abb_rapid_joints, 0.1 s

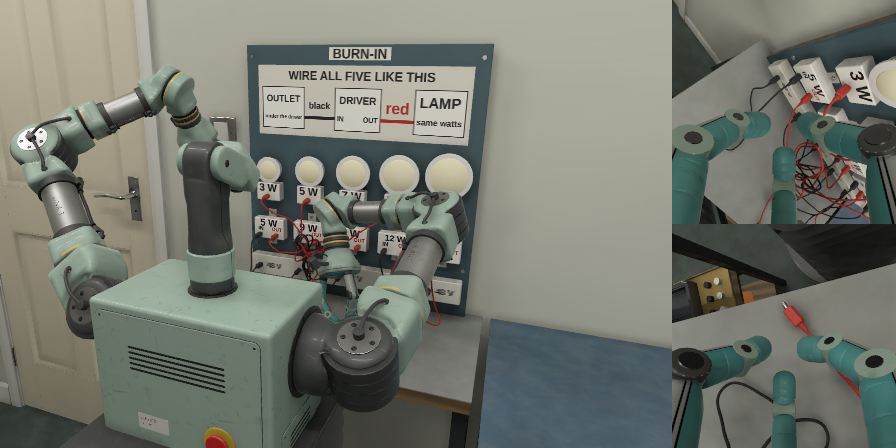R joints 111 12 -105 90 -98 129 163, 396 -74 96, -41 -29 -87, 61 63 -49, 23, tips 0 -19 147, 17 10 146, -17 10 147. L joints 151 49 -112 95 -107 106 8, 501 314 374, 56 -1 -83, 83 1 56, 23, tips 0 20 146, 17 -10 146, -16 -9 146. Torso joints 198. Base. Camera -505 -367 583, 91 32 -28, 34 -94 2
T_ROB_R: MoveAbsJ [110.5,12.1,-105.4,90.4,-97.9,129.3,163.1], vmax, fine, tool0;
T_ROB_R: g_MoveTo 22.9;
T_ROB_R: Set_thumb [0.0,-19.3,146.7];
T_ROB_R: Set_index [16.9,9.7,146.2];
T_ROB_R: Set_middle [-16.8,9.9,146.6];
T_ROB_L: MoveAbsJ [151.0,49.4,-111.6,94.6,-106.8,106.4,8.4], vmax, fine, tool0;
T_ROB_L: g_MoveTo 22.8;
T_ROB_L: Set_thumb [0.0,19.6,146.5];
T_ROB_L: Set_index [17.1,-10.0,146.4];
T_ROB_L: Set_middle [-16.3,-9.3,146.0];
Set_torso [198.0];
Set_base [0.0,0.0,0.0];

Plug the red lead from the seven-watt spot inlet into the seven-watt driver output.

T_ROB_R: MoveAbsJ [104.7,9.3,-107.8,85.3,-98.3,129.3,172.5], vmax, fine, tool0;
T_ROB_R: g_MoveTo 22.6;
T_ROB_R: Set_index [17.2,9.8,146.3];
T_ROB_R: Set_middle [-16.1,9.2,145.9];
T_ROB_L: MoveAbsJ [152.0,50.8,-113.0,93.0,-107.4,107.7,4.5], vmax, fine, tool0;
T_ROB_L: g_MoveTo 23.0;
T_ROB_L: Set_thumb [0.0,19.4,146.3];
T_ROB_L: Set_index [16.6,-10.2,146.7];
T_ROB_L: Set_middle [-16.3,-9.3,146.2];
